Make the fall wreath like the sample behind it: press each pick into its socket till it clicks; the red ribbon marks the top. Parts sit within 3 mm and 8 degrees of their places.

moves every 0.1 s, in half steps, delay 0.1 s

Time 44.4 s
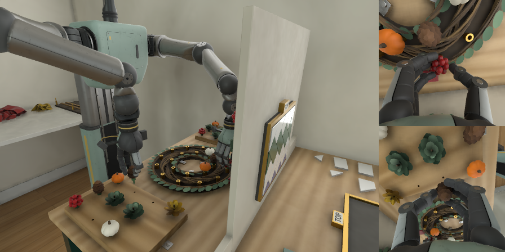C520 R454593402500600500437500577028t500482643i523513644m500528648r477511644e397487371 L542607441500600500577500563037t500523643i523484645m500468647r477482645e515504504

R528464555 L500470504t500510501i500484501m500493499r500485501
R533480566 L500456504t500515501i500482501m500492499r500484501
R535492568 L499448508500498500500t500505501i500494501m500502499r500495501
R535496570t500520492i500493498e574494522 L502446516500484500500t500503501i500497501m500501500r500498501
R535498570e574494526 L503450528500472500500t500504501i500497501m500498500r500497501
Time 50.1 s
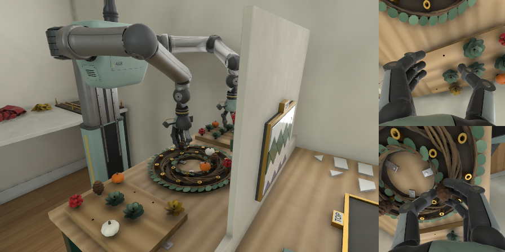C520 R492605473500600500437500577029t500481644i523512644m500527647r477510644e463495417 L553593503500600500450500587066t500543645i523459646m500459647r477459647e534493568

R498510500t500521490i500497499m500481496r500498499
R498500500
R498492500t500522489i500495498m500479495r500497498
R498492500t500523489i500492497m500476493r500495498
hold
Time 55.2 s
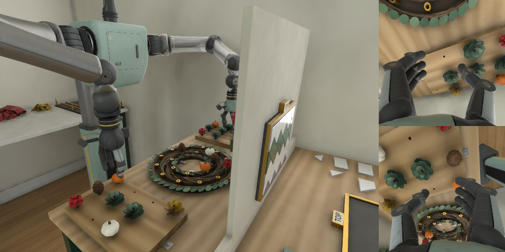C520 R439592401500600499436500577054t500464645i523535647m500536647r477535647e380488369 L552593502500600500450500587066t500543645i523459646m500459647r477459647e532493566

B481451499
B480451498
B483458498
B487469499
R509496509500500502500 B494484500
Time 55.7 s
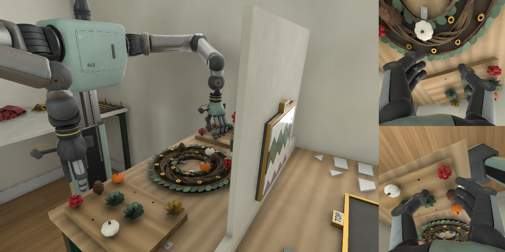C520 R415593384501600500437500577054t500464645i523535647m500536647r477535647e358488353 L529592483501600500451500587066t500543645i523459646m500459647r477459647e511493550

hold
R505496507
hold
hold
hold
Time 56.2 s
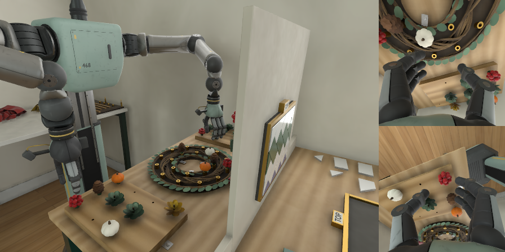C520 R414592383500600500436500577054t500464645i523535647m500536647r477535647e356488351 L528593483500600500450500587066t500543645i523459646m500459647r477459647e508493547

hold
hold
hold
hold
R500500504 L501498506
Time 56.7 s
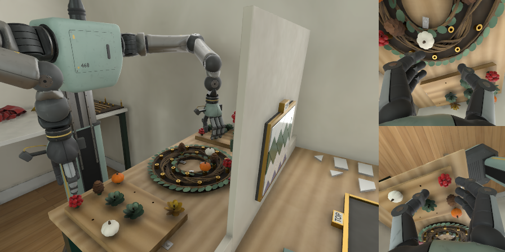C520 R413593382500600500437500577054t500464645i523535647m500536647r477535647e355488351 L526593482500600500451500587066t500543645i523459646m500459647r477459647e508493547

R496508504 L512496517
R495518506e508516499 L528496535
R497520506e508522499 L544498553
R497514506e504516498 L555498564
Re504508500 L561496569
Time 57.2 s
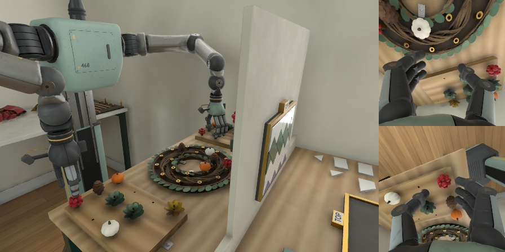C520 R412596383500600500437500577054t500464645i523535647m500536647r477535647e356490350 L532592489500600500451500587066t500543645i523459646m500459647r477459647e507492552

R498502502 L564496573
L564496575
L566494576
L566496578
L564498575e500496500
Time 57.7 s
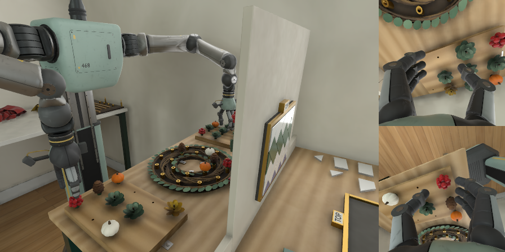C520 R412597383500600500437500577054t500464645i523535647m500536647r477535647e355491350 L550592508500600500451500587066t500543645i523459646m500459647r477459647e505492560

L564498573
L566496574
L562498573
L561500571
L552508560500502498500
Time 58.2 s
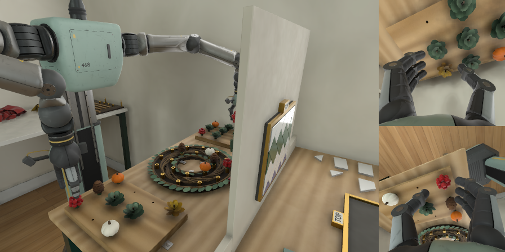C520 R412597383500600500437500577054t500464645i523535647m500536647r477535647e355491350 L568591528499600500450500587066t500543645i523459646m500459647r477459647e506493559

L539520547
L521524526
L507522513
L500512504
hold
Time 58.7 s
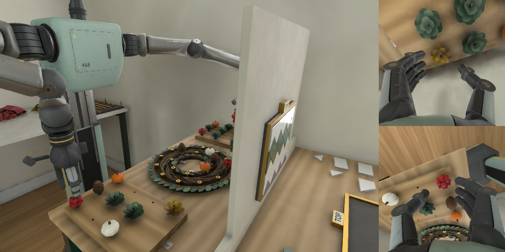C520 R413597383500600500437500577054t500464645i523535647m500536647r477535647e355491350 L578596539500600499451500587066t500543645i523459646m500459647r477459647e507499550

hold
hold
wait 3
R496498500
hold
hold
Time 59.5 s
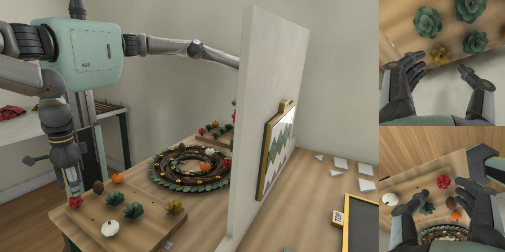C520 R412597383500600500437500577054t500464645i523535647m500536647r477535647e355491350 L578597539500600500451500587066t500543645i523459646m500459647r477459647e507500549

hold
L494520499
L494542499502500500500
L494548499e501534472
L496538500t500498500i500502500m500502500r500502500
L496526500t500495500i500505500m500505500r500505500
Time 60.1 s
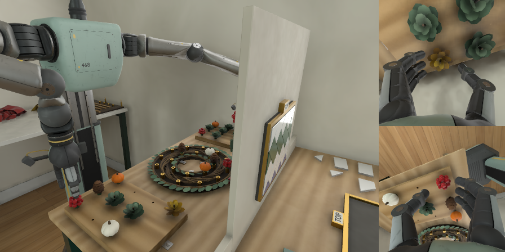C520 R412597383500600500437500577054t500464645i523535647m500536647r477535647e355491350 L577604539500600501451499587066t500543645i523459646m500459647r477459647e507504546

L496514502t500491500i500509500m500508500r500509500
L496506502t500489500i500511500m500511500r500511500
Lt500488500i500511500m500512500r500511500
Lt500493499i500502500m500504500r500502500
Lt500483495i500505498m500510497r500505498
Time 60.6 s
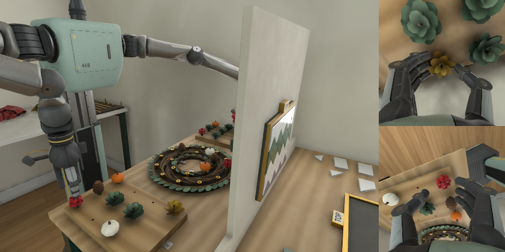C520 R412597383500600500437500577054t500464645i523535647m500536647r477535647e355491350 L578608539500600501451499587051t500535645i523470646m500466647r477470647e507507544

Lt500472490i500510497m500517496r500510497
Lt500473490i500512497m500519495r500511497
Lt500471490i500516496m500525494r500513497
Li500517496
Li500516496
hold
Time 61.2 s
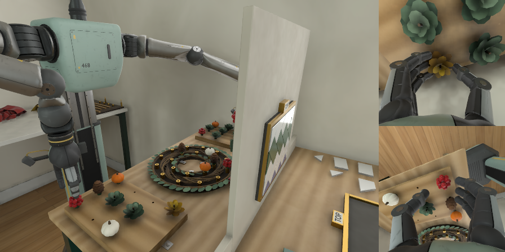C520 R412597383500600500437500577054t500464645i523535647m500536647r477535647e355491350 L578608539500600501451499587049t500531644i523472646m500464647r477474645e507507544

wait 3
L494496503
hold
hold
L496498500
hold
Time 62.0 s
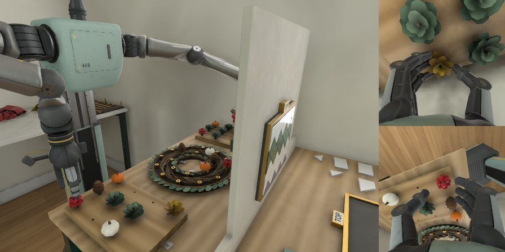C520 R412597383500600500437500577054t500464645i523535647m500536647r477535647e355491350 L577608539500600501451499587049t500531644i523472646m500464647r477474645e507507545

L496486500
L496464502
L494438499
L492420497
L482418484
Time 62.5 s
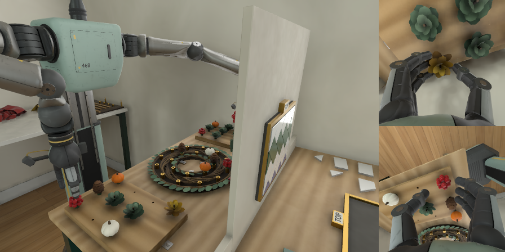C520 R412597383500600500437500577054t500464645i523535647m500536647r477535647e355491350 L577599539500600501451500587049t500531644i523472646m500464647r477474645e507502549

R498500500 L466428460
L450448438
L440474427e496474520
L436490421
L436496419
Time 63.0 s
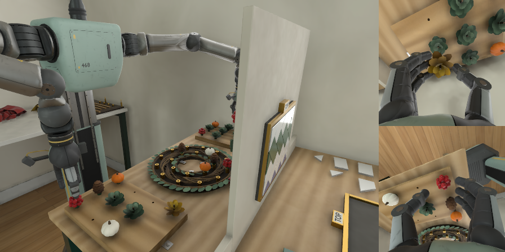C520 R412597383500600500437500577054t500464645i523535647m500536647r477535647e355491350 L566586524500600501451500587049t500531644i523472646m500464647r477474645e506490559

L436500421
L436498419
L436498419e507498477
L434498420e506492466
L436498419e507484456
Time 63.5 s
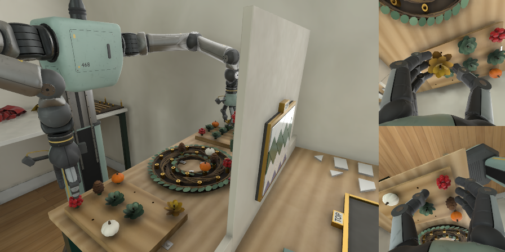C520 R412597383500600500436500577054t500464645i523535647m500536647r477535647e355491350 L550586502500600501451499587048t500531644i523472646m500464647r477474645e506490556

L438498423e507490454
L444500427e507498456
L452510442e505504458
L465512456498500502500
L479516476
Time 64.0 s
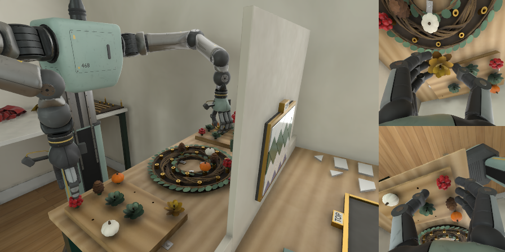C520 R412597383500600500437500577054t500464645i523535647m500536647r477535647e355492350 L535587483500600501451499587048t500531644i523472646m500464647r477474645e508488546

L489514491
hold
hold
hold
hold
hold
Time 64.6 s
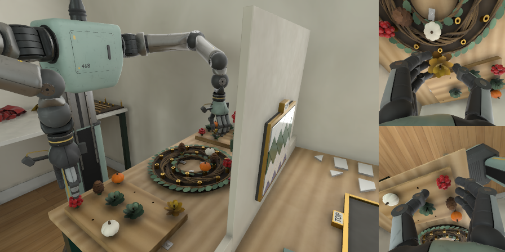C520 R412597383500600500437500577054t500464645i523535647m500536647r477535647e355492350 L533590480500600500451500587048t500531644i523472646m500464647r477474645e508489543

L502500502
hold
hold
hold
R500518502 L498532502
R500538504 L498564502
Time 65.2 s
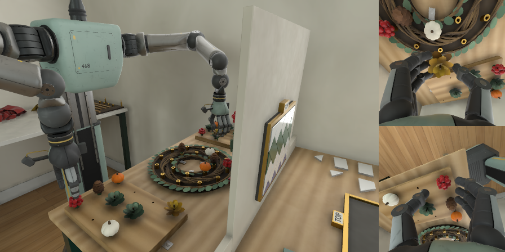C520 R412597383500600500437500577054t500464645i523535647m500536647r477535647e355492350 L534590480500600500451500587048t500531644i523472646m500464647r477474645e508489543

R500544502 L498566502
R500538502e508526499 L500548502
R498526502e504522500 L500532504
R496514502e506514503 L498520502
R498506502 L496510502
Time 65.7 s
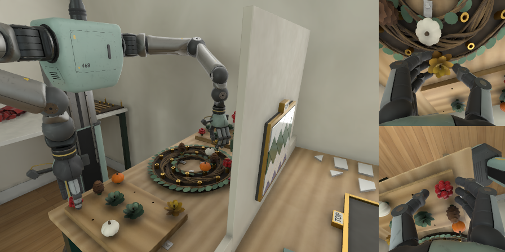C520 R412607383500600500437500577054t500464645i523535647m500536647r477535647e357497350 L534605481500600500451499587048t500531644i523472646m500464647r477474645e508497540

hold
hold
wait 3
R500496502
Lt500472491i500515497m500526493
hold
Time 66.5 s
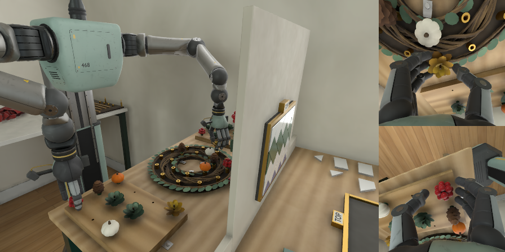C520 R412608383500600500437500577054t500464645i523535647m500536647r477535647e357498350 L534606480500600500451500587048t500531644i523472646m500464647r477474645e508498540

hold
L500514502
Rt500502500i500498500m500498500r500498500 L500528502
Rt500505500i500495500m500495500r500495500 L498522504
Rt500509500i500491500m500491500r500491500 L498514504
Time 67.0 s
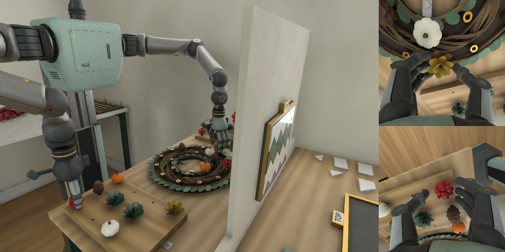C520 R412608383500600500437500577054t500464645i523535647m500535647r477535647e358498350 L534608480500600500451500587048t500531644i523472646m500465647r477475645e508499539

Rt500511500i500489500m500489500r500489500
Rt500512500i500488500m500488500r500488500
Rt500504499i500498499m500498499r500498499
Rt500513495i500496498m500492497r500496498
Rt500523490i500492496m500485495r500492496
